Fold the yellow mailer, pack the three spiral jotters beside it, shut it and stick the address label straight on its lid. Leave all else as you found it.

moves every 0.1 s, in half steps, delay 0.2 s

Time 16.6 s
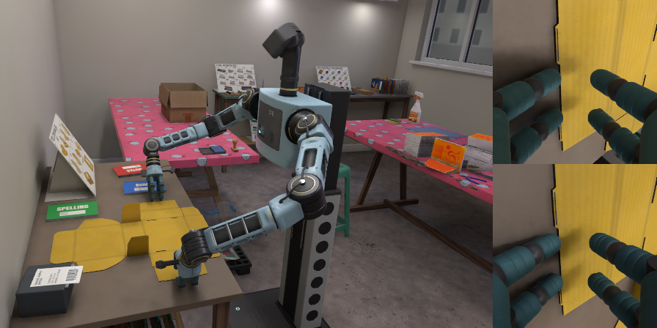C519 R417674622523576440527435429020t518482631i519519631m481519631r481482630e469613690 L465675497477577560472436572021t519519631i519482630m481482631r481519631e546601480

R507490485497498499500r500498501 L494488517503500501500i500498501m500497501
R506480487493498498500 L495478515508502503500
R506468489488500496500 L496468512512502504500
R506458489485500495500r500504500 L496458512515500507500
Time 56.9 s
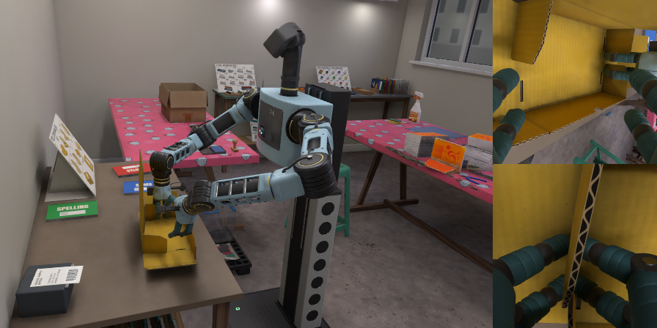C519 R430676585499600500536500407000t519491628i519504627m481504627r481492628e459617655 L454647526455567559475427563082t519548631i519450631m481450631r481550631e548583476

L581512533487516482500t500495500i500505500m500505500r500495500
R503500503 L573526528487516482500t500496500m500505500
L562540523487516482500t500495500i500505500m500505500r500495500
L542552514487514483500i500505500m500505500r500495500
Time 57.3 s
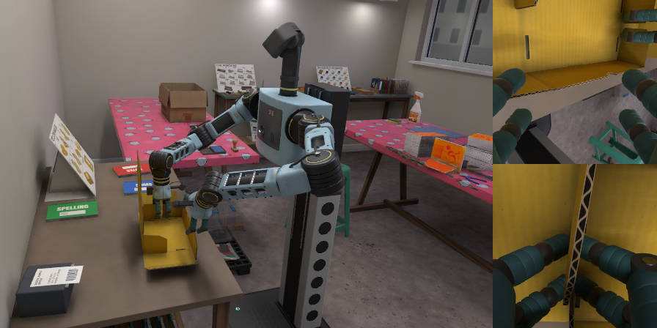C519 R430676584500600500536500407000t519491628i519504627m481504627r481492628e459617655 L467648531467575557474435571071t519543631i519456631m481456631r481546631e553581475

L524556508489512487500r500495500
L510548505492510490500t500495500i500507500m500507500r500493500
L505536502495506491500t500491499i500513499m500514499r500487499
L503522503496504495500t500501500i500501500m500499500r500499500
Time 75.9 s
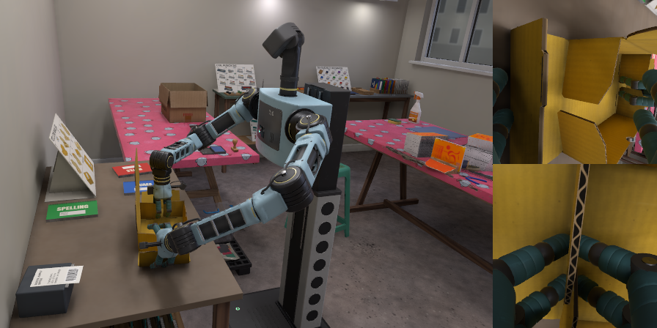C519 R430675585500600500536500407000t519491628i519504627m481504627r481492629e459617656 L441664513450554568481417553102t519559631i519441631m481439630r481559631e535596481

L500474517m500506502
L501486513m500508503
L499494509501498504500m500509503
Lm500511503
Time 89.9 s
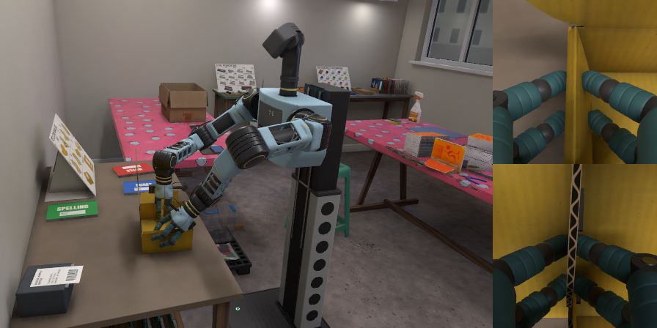C519 R430675585496600499529500404000t518491628i519504628m481504628r481492628e460618657 L439668529429567477471502596006t519511628i519489628m481489628r481517629e506576497

Lt500502501i500503499m500502499r500493498
Lt500503502i500502500m500501500r500496500
L503512501i500501500m500501500
L503510501501502502500t500502501i500501500m500500501r500497500
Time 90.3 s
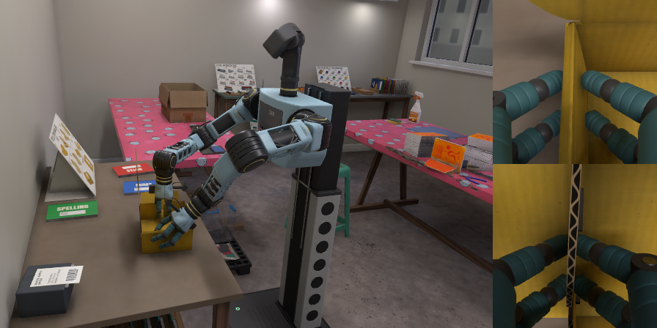C519 R430675585496600499529500404000t519491628i519504628m481504627r481492628e460618657 L439670530428565474471505595010t519512628i519487628m481487628r481515629e505579498

hold
Lt500501500i500501500r500498499
Lt500501500m500500499
Rt500518491m500469474
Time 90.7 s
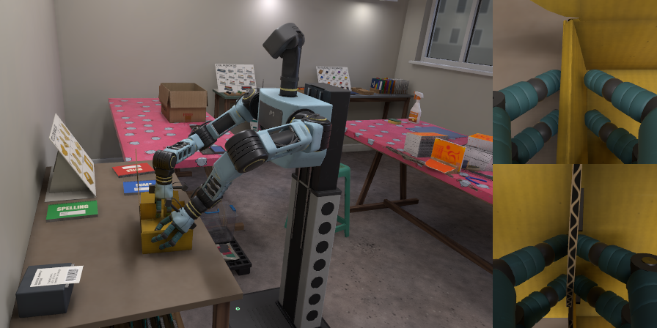C519 R430675585496600499529500404000t519491628i519504628m481504627r481492628e460618657 L439670530429566475471505596014t519515629i519485629m481486629r481515629e505579498

Li500501499m500500499r500498499
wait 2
Lt500498500i500504500m500504500r500496500
Lt500495499i500508498m500507498r500492498
Lt500487495i500520492m500519492r500480492
Lt500480490i500531481m500531482r500468481
Lt500482489i500533478m500532479r500467478
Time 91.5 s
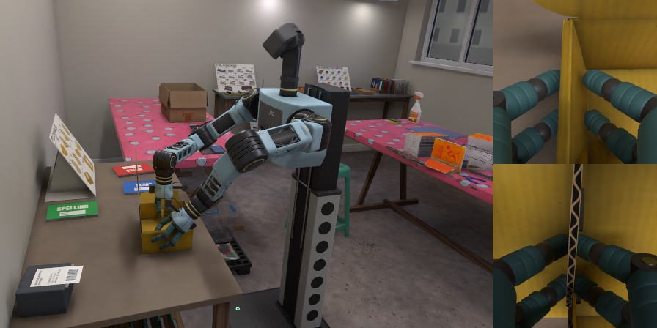C519 R430675585496600499529500404000t519491629i519504628m481504627r481492628e460618657 L439670530429566475471505596011t519512629i519486629m481486629r481515629e505579498

Lt500484491i500532479r500470480
L503506501
Lr500472481
hold
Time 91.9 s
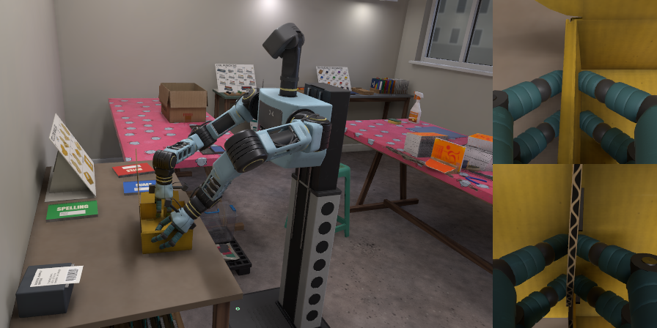C519 R430675585496600499529500404000t519491629i519504628m481504627r481492628e460618657 L439670529430567474470506595003t519508627i519489628m481489628r481509628e505579498

Lm500530480
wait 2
L503508501498504507500t500490495i500524486m500523486r500479487
L503512503497506508500t500495498i500517492m500516492r500486493
L503516503497506510500t500498500i500512495m500512495r500491496
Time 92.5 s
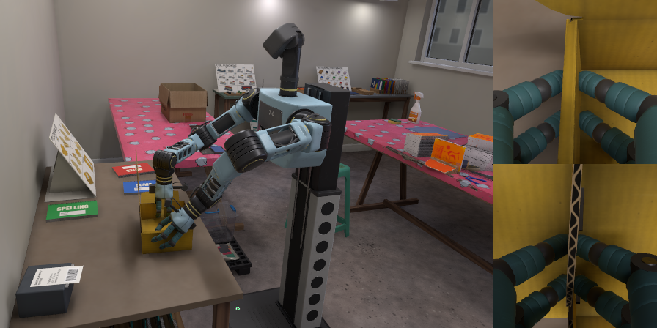C519 R430675585496600499529500404000t519491629i519504628m481504627r481492628e460618657 L439670529430567474470506595003t519508627i519489628m481490628r481509628e505579498

L503520503498506511500t500500501i500509496m500509496r500494497
L503524501t500501500i500507497m500506497r500495497
L503528501499504513500t500501500i500506498m500505498r500496498e507540497
L503532501t500502501i500505498m500504499r500498499e514552492
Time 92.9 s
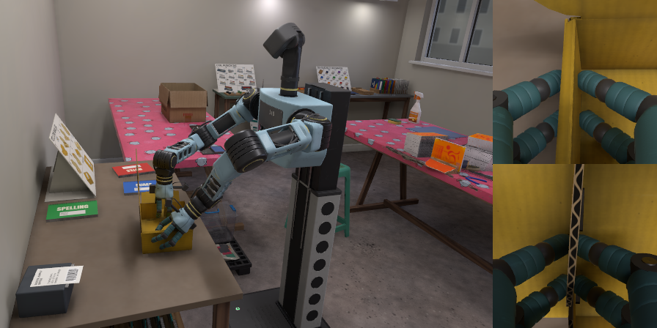C519 R431675586496600499529500404000t519491629i519504628m481504627r481492628e460618657 L439670530429566473470507595006t519509628i519487629m481488629r481510629e505579499

L504534499t500503501i500505498m500504499r500500499e514550492
L503534497i500505498m500504499r500501500e511544496
L502532495499506513500r500502501e509536496
Li500506498m500505498r500502501
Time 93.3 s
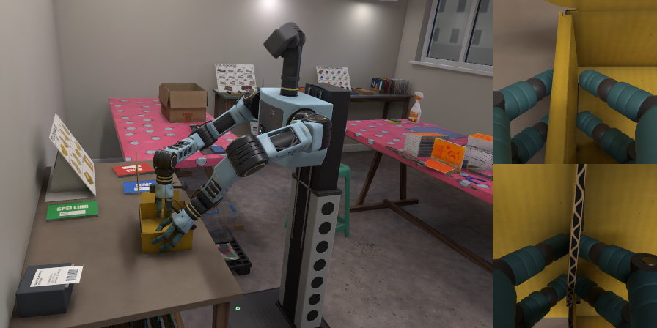C519 R431675586496600498529500404000t519491629i519504628m481504627r481492628e460618657 L439672530430566472470507595011t519511629i519484630m481485630r481509627e505582498

Lt500501500m500505498r500502501
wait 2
Li500507498
Lm500505499
hold
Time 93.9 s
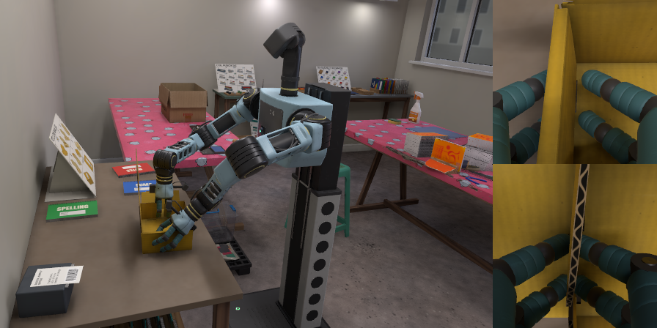C519 R431675586496600498529500404000t519491629i519504628m481504627r481492628e460618657 L439673531430566472470508595015t519513629i519482630m481483630r481511628e505584499

Li500506499
Lr500501500
Lt500501501i500505499m500504499r500502501
Lt500504502i500502500m500501500r500505502
L501514491503506514500t500507502i500499500m500497501r500508502
L500506489506506511500i500498501m500497501r500508503
L500496489507506508500m500497501r500510503
L499486487509506507500r500510502
L499478492510506505500r500510502
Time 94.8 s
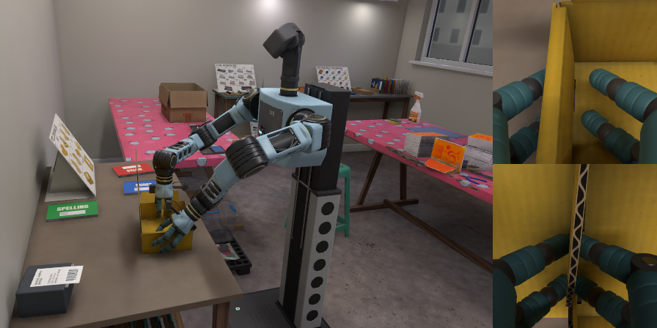C519 R430675586496600498529500404000t519491629i519504628m481504627r481492628e460618657 L439673531431567473470507595023t519519631i519479631m481481631r481514629e506584498

L500472496511504500500r500507501
L502474499i500502499r500500501
Lm500501499r500497499
R503500501 L500494500503502501500m500501499r500496499
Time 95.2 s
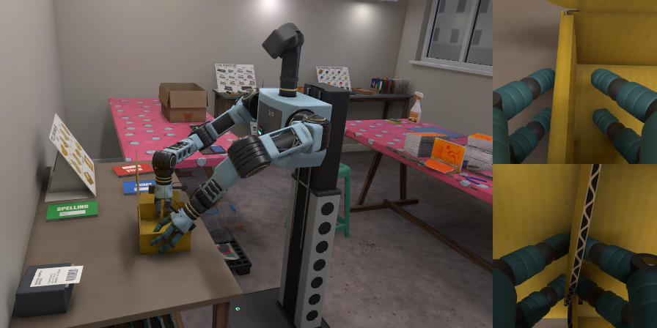C519 R430675585496600499529500404000t519491629i519504628m481504627r481492628e460618657 L439670529430568477471502596025t519520631i519479632m481479632r481524632e508581495

hold
hold
hold
L499500496500502500500
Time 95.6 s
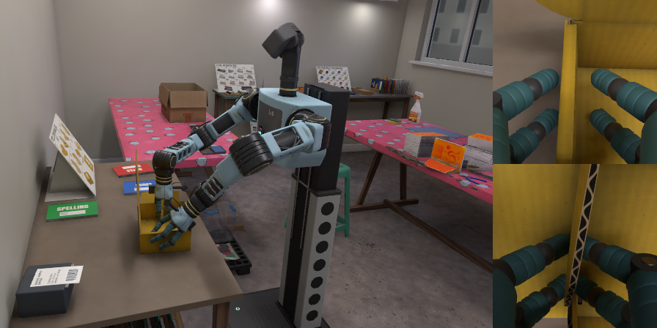C519 R430675585496600499529500404000t519491629i519504628m481504627r481492628e460618657 L439669529430568479472501596023t519520631i519480631m481480631r481521631e509579494

L493500492500504500500t500496500i500504500m500504500r500496500
hold
Lt500496500i500504500m500504500r500496500
Lt500496500i500504500m500504500r500496500
Rt499518490m500469473r500533475 Lt500496500i500504500m500504500r500496500
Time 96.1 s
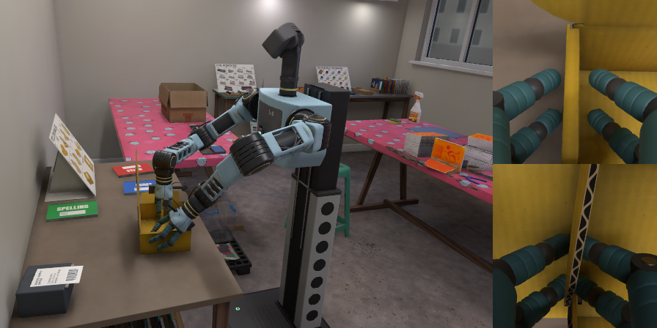C519 R430675585496600499529500404000t519491629i519504628m481504627r481492628e460618658 L438669528429568480473501596019t519517631i519482631m481482631r481518631e509579494

Lt500496500i500504500m500504500r500496500
Lt500496500i500504500m500504500r500496500
Lt500496500i500504500m500504500r500496500
Lt499500500i500499500m500504500r500496500
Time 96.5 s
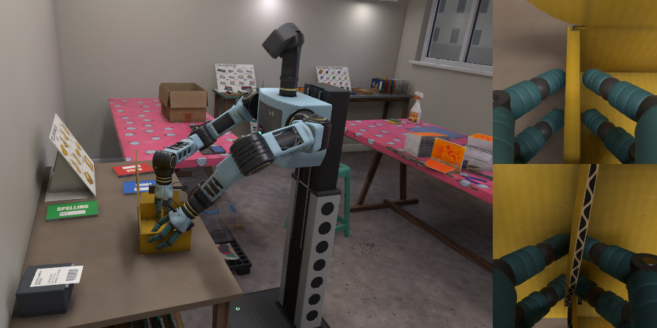C519 R430675585496600499529500404000t519491629i519504628m481504627r481491628e460618658 L438669528429568480474500596010t519513631i519486631m481486631r481514631e509579494

Lt500499500i500502500m500501500r500499500
Lt500489495i500517492m500516493r500485493
Lt500479489i500531481m500530482r500471482
Lt500474483i500538472m500538472r500463473
Lt500475484i500537473m500536473r500465474
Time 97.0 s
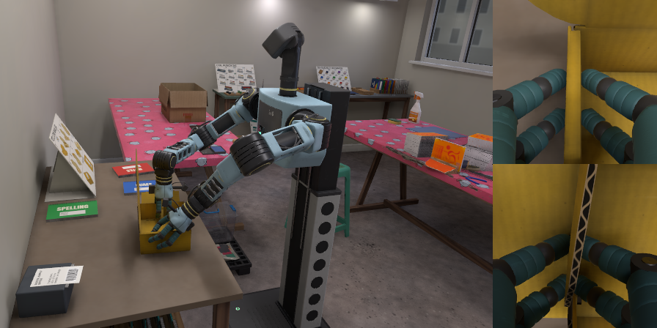C519 R430675585496600499529500404000t519491629i519504628m481504627r481491628e460618657 L438669528429568480474501596006t519511631i519488631m481488631r481511631e509579494

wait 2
L501504502496500500500t500481490i500530481m500530481r500472482
L501510504490500502500t500485493i500524487m500523487r500478488
L501512504489500504500t500489495i500519490m500519490r500483491
L503516503494500507500t500491496i500516492m500515492r500486493
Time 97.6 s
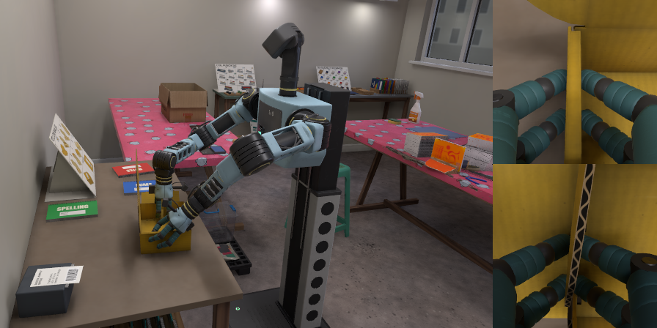C519 R430675585496600499529500404000t519491629i519504628m481504627r481491628e460618658 L438669528429568480474501596003t519509630i519490630m481490630r481509630e509579494

Lt500493497i500514494m500513494r500488495
Lt500494498i500513495m500511495r500490496
Li500511495m500510496r500491497
Lt499495498i500511496m500509497r500492497
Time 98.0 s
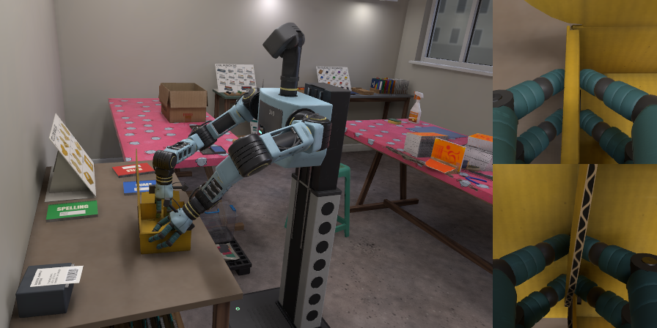C519 R430675585496600499529500404000t519491629i519504628m481504627r481491628e460618657 L437669528427565477473505596004t519509630i519488631m481489630r481509630e508581495

Li500510496m500508497r500493497
Lt499496498
Li500509496
Lr500494498
L503514503497502499500t500496499i500509497m500507498
L503516503
L503518503496502501500
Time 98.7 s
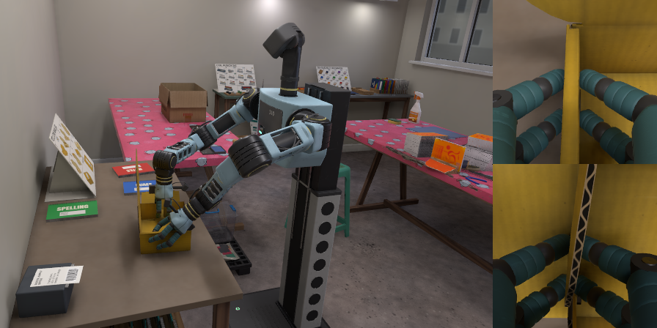C519 R430675585496600499529500404000t519491629i519504628m481504627r481491628e460618657 L437669528427564477473505596005t519509630i519488631m481489630r481510630e508581495

L503522503i500509497
L503524503498500505500
L505528502498500507500
L505532502
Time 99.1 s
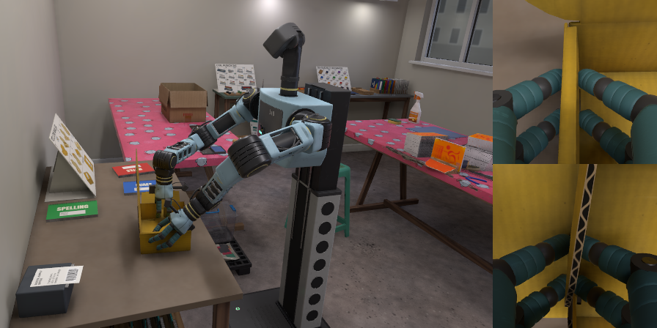C519 R430675585496600499529500404000t519491629i519504628m481504627r481491628e460618657 L438670529427564476474506596005t519508630i519487631m481488631r481510630e507581496

L504536500
L504538500
L504540500
R499502498 L497502499500500500500
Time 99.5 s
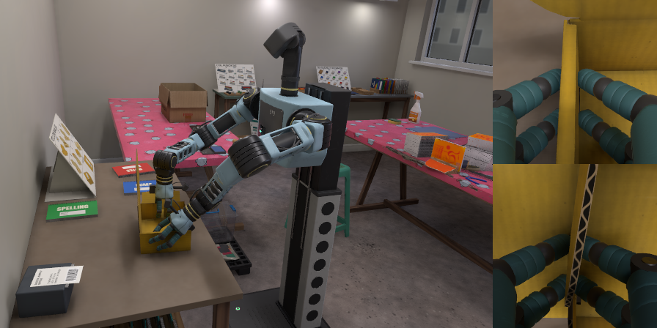C519 R431675586495600499529500404000t519491629i519504628m481504627r481491628e460618657 L438671529427564476474506596005t519508630i519487631m481488631r481509630e507582496

hold
hold
hold
R501500502
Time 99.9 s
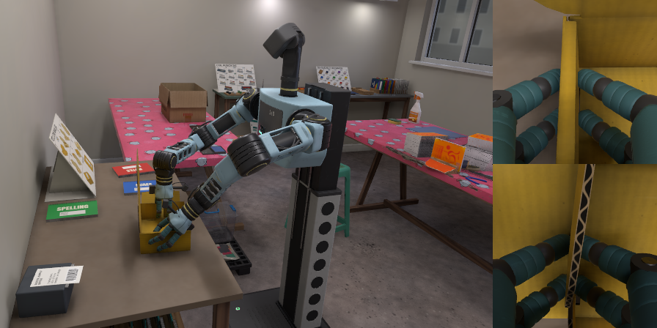C519 R430676585496600499529500404000t519491629i519504628m481504627r481491628e460618657 L437671529430567477474506596005t519508630i519487631m481488631r481509630e507581496

L502502499502500510500t500491496i500519492m500517492r500485493
L504506499506502517500t500482490i500531481m500530482r500473483
Rt500510496i500485492m500482489r500519490 L506508498507502519500t500476485i500539473m500537474r500465475
Rt499500500i500499500m500500501r500499500 Li500539472m500537473
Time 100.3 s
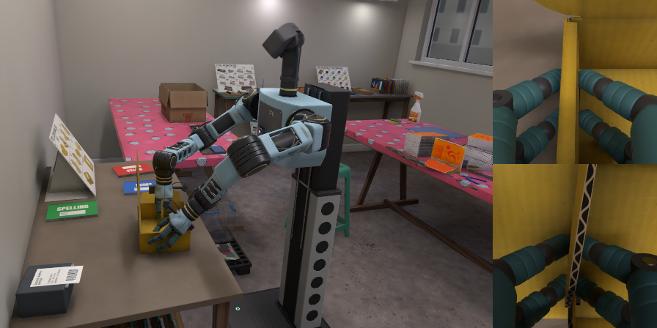C519 R430675585496600499529500404000t519491629i519504628m481504627r481491628e460618657 L437671529428566477474505596005t519508630i519487631m481488631r481509630e507581496

Rt500498500i500502500m500502500r500498500 Li500538473
Rt500498500i500502500m500502500r500498500 Li500538472
hold
hold
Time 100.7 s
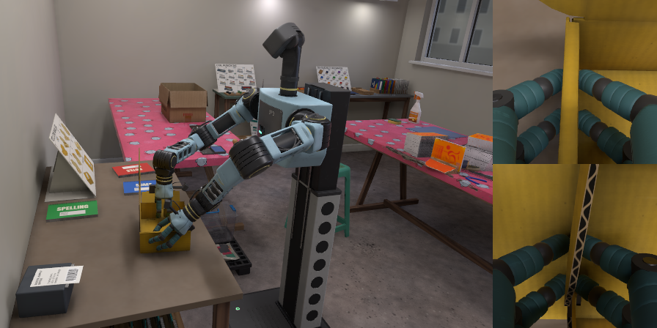C519 R430675586495600498529500404001t519489629i519506629m481506628r481489629e460618658 L437670529427565479473501596003t519507630i519488631m481488631r481507629e509582495

R508494499499502498500t500497500i500503500m500503500r500497500
R519486499496504495500t500496500
R530478499493504492500t500491501i500510501m500509502r500492501 L505512496
R537474501491504488500t500490501i500511502m500511502r500493501
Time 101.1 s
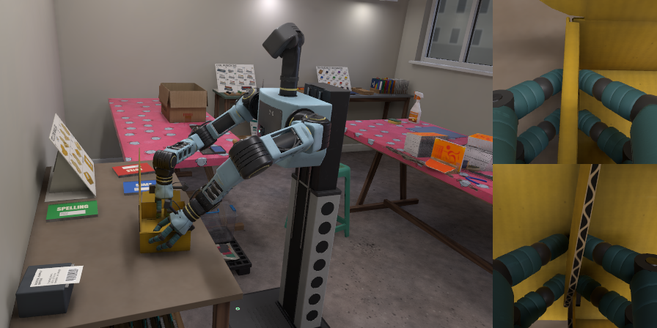C519 R431675586496600498529499404004t519487629i519508628m481507628r481487629e460618658 L437670529427565479473501596003t519507630i519488631m481489631r481507629e509582495

R534472489489504489500t500487501i500513502m500513502r500491501
R528472466484504491500t500489501m500510502
R521472447482502492500t500492500i500509501m500510501r500492501
R521474438481500494500t500498501m500507501r500494501
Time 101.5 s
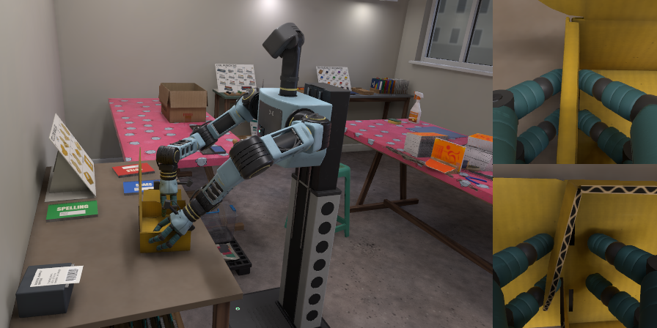C519 R436671585501600492526492404028t519475630i519519630m481518630r481479630e461619661 L437670529426565480474500597003t519507630i519488631m481489631r481507629e509582494

R522474440483500496500t500498500i500507501m500508501r500492501
R525476443485500495500t500501500i500505500r500492500
R528478451488500496500t500497500i500507500m500506500r500494500
R529482459489500498500i500505500r500497500
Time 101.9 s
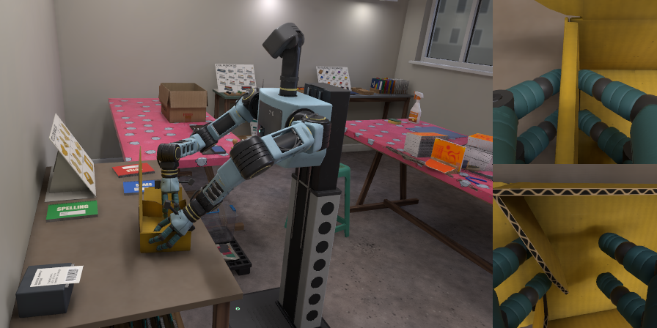C519 R440667575505598482525482405044t519467631i519527631m481527631r481471631e461620657 L438670529426565481475500597003t519507629i519488631m481489631r481508629e509582494

R525474471491500499500t500496500i500506500m500506500r500497500
R515458484
R506442498497512497500t500495499i500506500m500506500r500495500
R500436511496534491500
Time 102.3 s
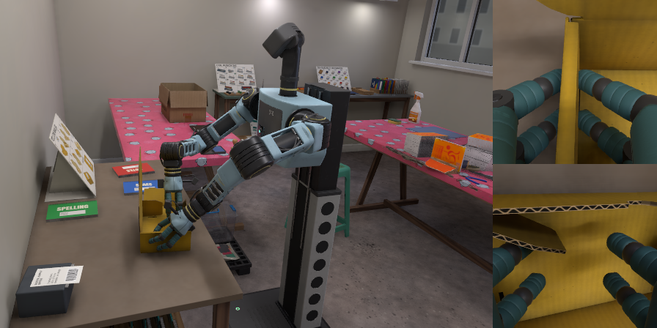C519 R444663568506597476525475406054t519463631i519533631m481533631r481466631e462620654 L438670529426565480474500597003t519507629i519488631m481489631r481508629e509582494

R495442527495564482500t500494499i500506500m500506500r500494500
R491456544493598475500t499495500
R488470558492622467500t500496500i500506500m500506500r500494500
R486480565489634459500t500500501
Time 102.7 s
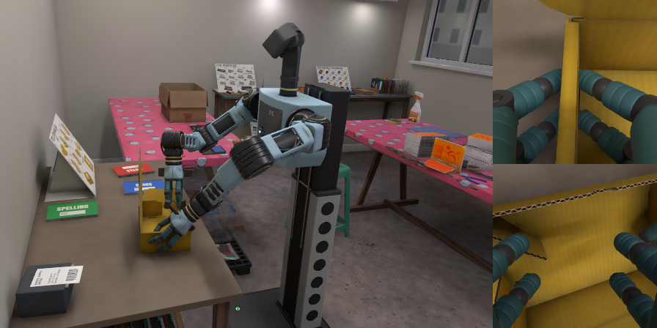C519 R444652571506596472501472404065t519457630i519538631m481538631r481462631e461620656 L438670529426565480474500597003t519507629i519488631m481489631r481508629e509582494

R485486568487638454500t500499501i500506500m500506500r500494500
R483492568486638452500
R483496568486636447500t500496500i500506500m500506500r500494500
R484500570485634444500
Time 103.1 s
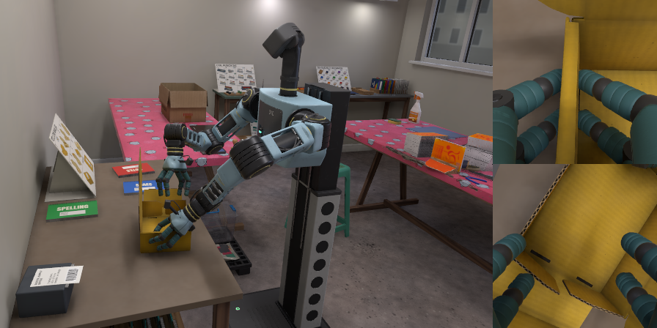C519 R441649581502592462428475435073t518455631i519544631m481544631r481456631e468625666 L438670529426565480474500597003t519507629i519488631m481489631r481507629e509582494

R484502570482632441500t500495500i500506500m500506500r500494500
R484504570480630437500t500496500
R484504570479628433500t500494500i500506500m500506500r500494500
R483506568477626429500
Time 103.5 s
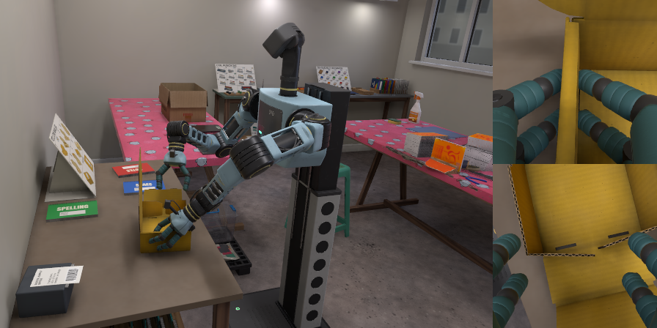C519 R438648593498588452400502508083t518450631i519549631m481549631r481450631e479630675 L438670529427565480474500597003t519507629i519488631m481489631r481507629e509582494

R483508568477624428500t500494500i500506500m500506500r500494500
R483510568477622423500
R479520562474598431500t500496500i500505500m500505500r500495500e569526478
R470536550469560452500e552520478
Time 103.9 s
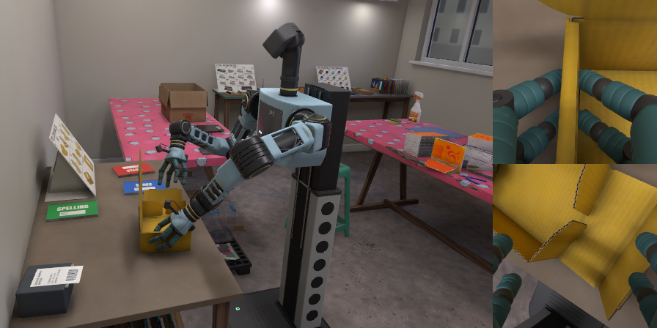C519 R435649605494581442440544567095t518444631i519555631m481555631r481445631e492635679 L438670529426565480474501597003t519507629i519488631m481489631r481507629e509582494

R472554532464526473500
R481566512462508485500
R495564493464502490500
R504550477467502491500
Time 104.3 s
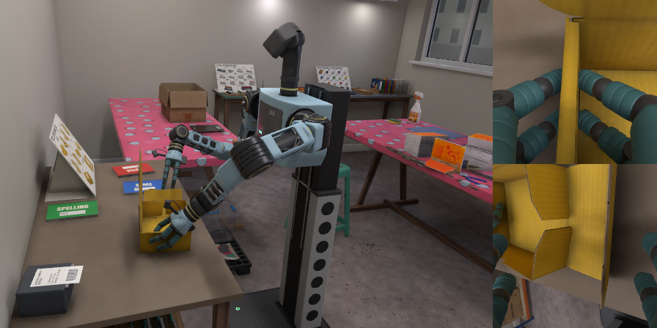C519 R431655613494570429481569570102t518441631i519559631m481559631r481441631e502639676 L438670529426565480474501597003t519507629i519488631m481489631r481507629e509582494

R508534471476502494500
R509520469
R508512476
R505506485498500501500
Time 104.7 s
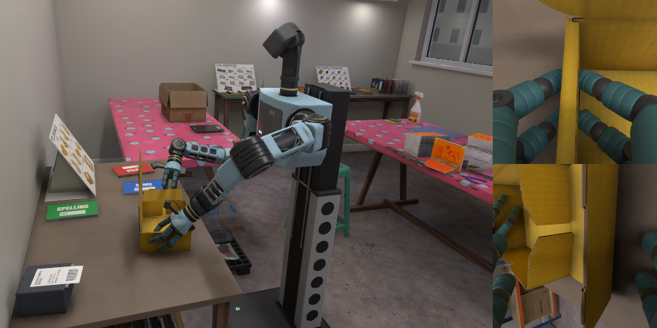C519 R431663609497557418485581556102t518441631i519559631m481559631r481441631e506641672 L438670529426565480474501597003t519507629i519488631m481489631r481507629e509582494

hold
hold
hold
hold
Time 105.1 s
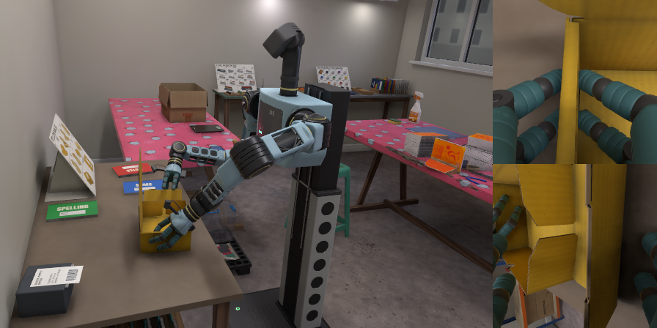C519 R431664607497555417485582555102t518441631i519559631m481559631r481441631e507642670 L438670529427565480474501597003t519507629i519488631m481489631r481507629e509582494

hold
R501498497
R502498495
hold
hold
R501500497
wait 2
R493500492500504500500 L502510495501500513500
R484502487497506499500 L502510495503500514500
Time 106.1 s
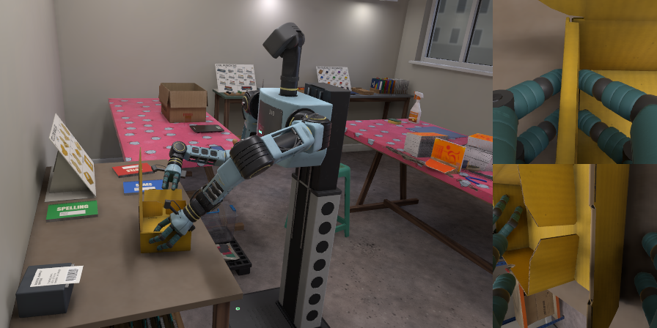C519 R432664607497555417485582555102t518441631i519559631m481559631r481441631e507642670 L438670529427565480474501597003t519507629i519488631m481489631r481507629e509582494

R478502481 L502510493503500514500
R474502476
R472502472 L500512496501500513500
R469500469
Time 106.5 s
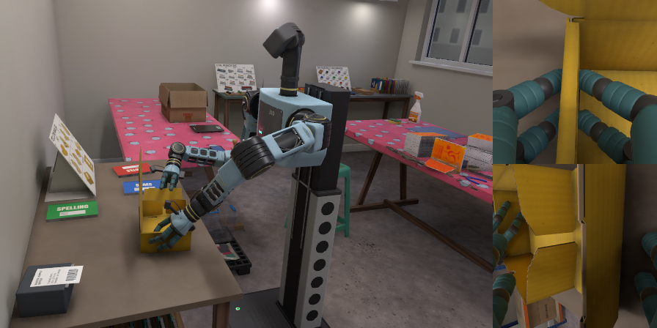C519 R429664605496554416487583555102t518441631i519559631m481559631r481441631e506642668 L438670529426565481474498597003t519507629i519488631m481489631r481507629e510582494

R468500467498502501500
R470500466m500501499
R475498467498506505500
R479492472498510507500m500502499
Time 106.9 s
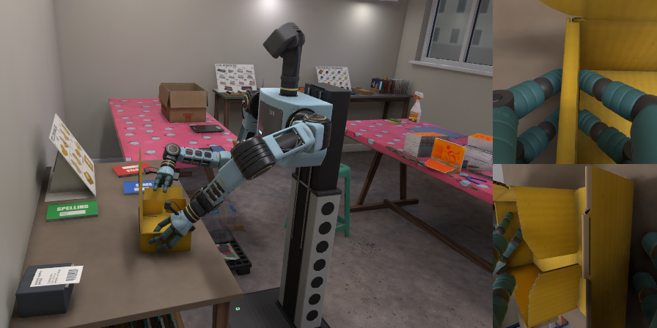C519 R424664600495554416487583554102t518441631i519559631m481558632r481441631e500642665 L438670529426565482474497597003t519507629i519488631m481489631r481507629e510582493

R487484477497512508500 L501510497496500512500
R496476484497512508500 L501510497494500513500
R502470489498510505500 L500510500492500512500
R505470490498508505500 L500510500492500512500
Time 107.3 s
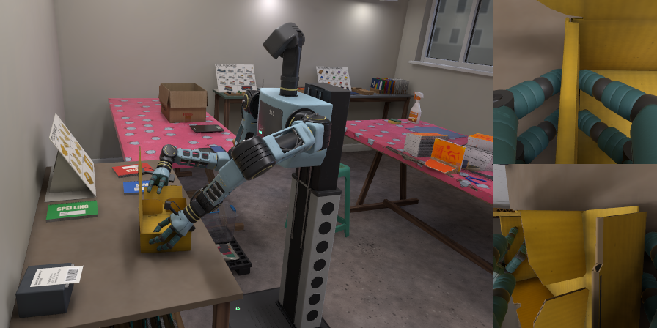C519 R420663595490553416487583554102t518441631i519559631m481560630r481441631e499642662 L438671529426565482474497597003t519507629i519488631m481489631r481507629e510582493

R503478492i500499500m500497501
L500512500
Ri500498500m500495502
hold
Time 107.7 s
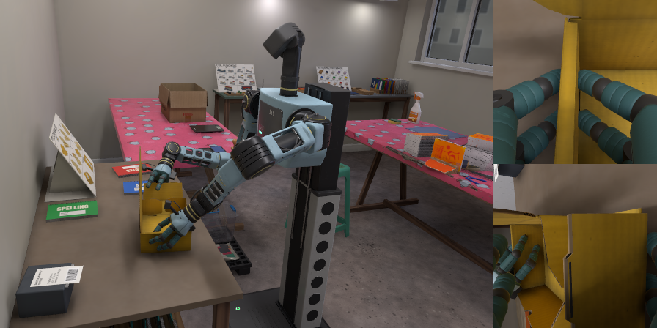C519 R420659594485552416488584554103t518441631i519560631m481562630r481441631e501642661 L438670529426565481474499597003t519507629i519488631m481489631r481508629e510582494

Rm500494502
Rm500493502
R503494492499502503500i500497501
R506486483498508505500m500492503
R511480472497512508500
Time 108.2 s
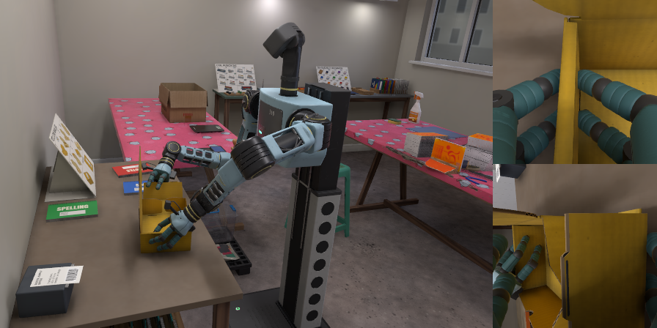C519 R420658594484552416487584553102t518441631i519560631m481562630r481441631e501642661 L438670528426565481474499597003t519507629i519488631m481489631r481508629e510582494

R513476467495516510500m500492503
R513478467495516510500i500499500
R513480467497516510500i500501500m500495501
R512484470497514508500 Lt499480487i500540471r500467476
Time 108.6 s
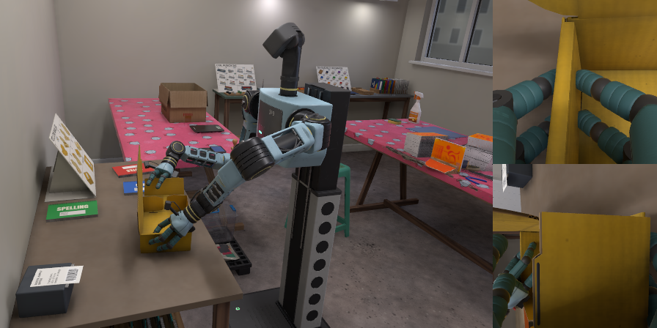C519 R421655590476549416487584553101t518441631i519558631m481557632r481441631e505643660 L438671529425564480474499596003t519506629i519487631m481489630r481508629e510582494

R511486472497512508500m500497500 L500506500496502506500
R511490472498510505500
R509492473
R509494473 Lt500480487i500541470r500468477
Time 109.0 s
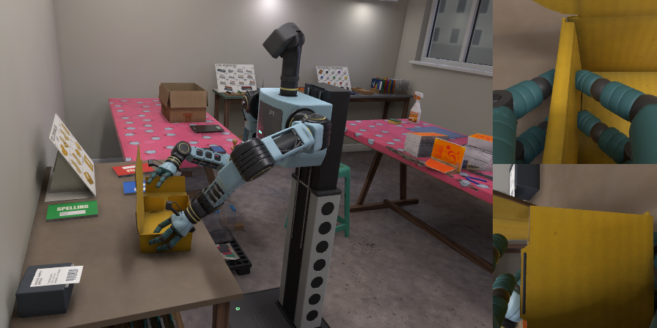C519 R423652586467547418487583554102t518441631i519559631m481561630r481441631e510644657 L438671529424562480474500596003t519506629i519487631m481489630r481507628e510583494

R508496476m500489503
R507498480i500497501m500486504
Ri500496501m500484505
Ri500495501m500481505r500501500
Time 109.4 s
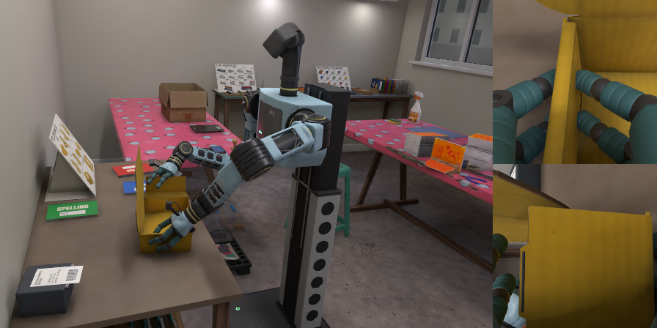C519 R423651583465548420488583555105t518441631i519562630m481567628r481441631e511644655 L438671528425562479474500596003t519506629i519487631m481489631r481507628e509583494

Ri500494501m500479506
Ri500493502m500477506
Ri500493502m500475506
R504502494i500492502m500474506
R505510507494504500500i500492502m500472506 L501506502498502505500r500469479
R506518521i500492502m500471506
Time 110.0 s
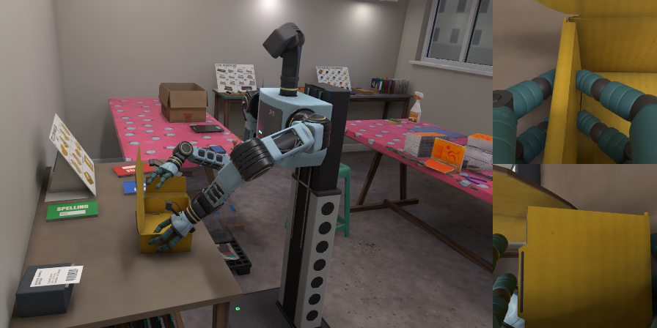C519 R423651583465549420488582555104t518441631i519562630m481567628r481442631e511644654 L438671528425562479474500596003t519506629i519487631m481489631r481507628e509583494

R501528532494498496500i500492502m500470506r500499500 L501506502495502504500
R495532538496490491500m500472504 L501506502495500504500
R490536540498482488500m500475503r500499499 L501508502495500504500
R488534541499478487500i500500499 L501506502495500504500
